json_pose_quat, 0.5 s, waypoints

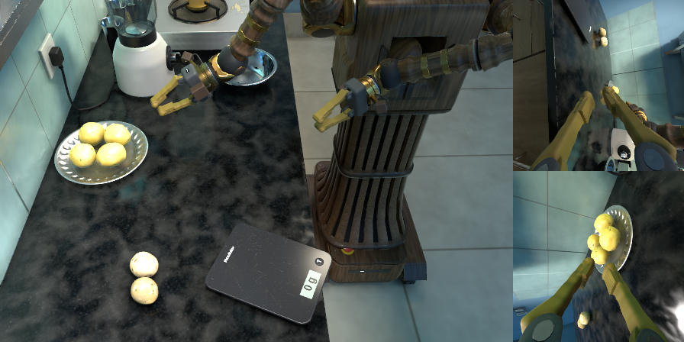R 275 -655 117, 28 -87 -41, -13 39 -91, 16. L 347 -270 118, 48 -83 -29, 14 -25 96, 16. Camera 1179 -449 825, -69 2 -72, 3 100 0
{"right": {"position": [0.275, -0.655, 0.117], "rotation": [0.085, -0.133, 0.829, -0.537], "gripper": 0.016}, "left": {"position": [0.347, -0.270, 0.118], "rotation": [0.576, 0.775, 0.208, 0.155], "gripper": 0.016}}

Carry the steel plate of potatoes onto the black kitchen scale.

{"right": {"position": [0.277, -0.659, 0.046]}, "left": {"position": [0.348, -0.269, 0.055]}}
